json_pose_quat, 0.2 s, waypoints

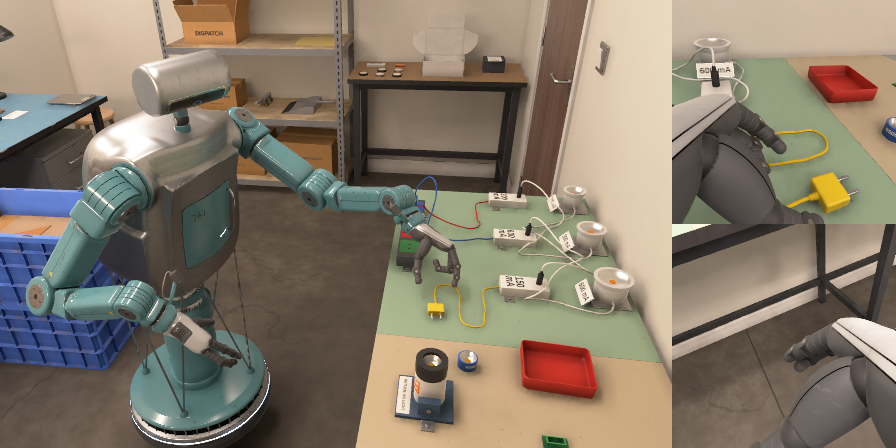R 357 -241 747, 15 72 -68, 87 -43 -26, 96, tips 15 -12 123, 21 106 124, 4 106 125. L 781 36 854, 20 -68 -71, -96 -28 1, 45, tips 15 -6 124, 15 -87 125, 6 -44 74. Base. Camera 1024 -959 1591, -39 77 -50, 90 43 -3
{"right": {"position": [0.357, -0.241, 0.747], "rotation": [0.306, -0.803, -0.439, -0.261], "gripper": 0.096, "thumb": [0.015, -0.012, 0.123], "index": [0.021, 0.106, 0.124], "middle": [0.004, 0.106, 0.125]}, "left": {"position": [0.781, 0.036, 0.854], "rotation": [0.232, 0.741, -0.552, 0.305], "gripper": 0.045, "thumb": [0.015, -0.006, 0.124], "index": [0.015, -0.087, 0.125], "middle": [0.006, -0.044, 0.074]}, "base": [0.000, 0.000, 0.000]}

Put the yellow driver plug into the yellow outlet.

{"left": {"position": [0.786, 0.021, 0.844], "rotation": [0.230, 0.739, -0.555, 0.305], "gripper": 0.038, "thumb": [0.015, -0.011, 0.125], "index": [0.015, -0.083, 0.125]}}
